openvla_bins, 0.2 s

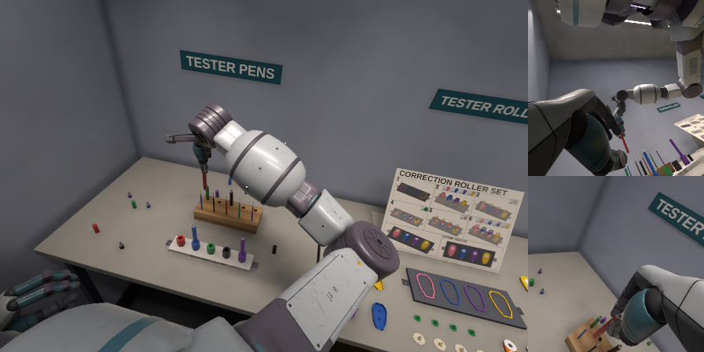R -196 -34 836, -11 74 66, -22 -67 71, 0, tips 21 43 153, 24 70 155, 8 55 79. L -470 280 616, 71 -12 69, -28 86 43, 30, tips 22 -33 154, 30 -83 155, 6 -84 154. Base. Camera 1598, 8 -80 -60

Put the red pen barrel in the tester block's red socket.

109 151 102 128 128 128 0 128 128 128 128 128 128 128 128 128 128 128 128 128 128 128 64 128 128 128 128 128 128 128 128 128 128 128 128
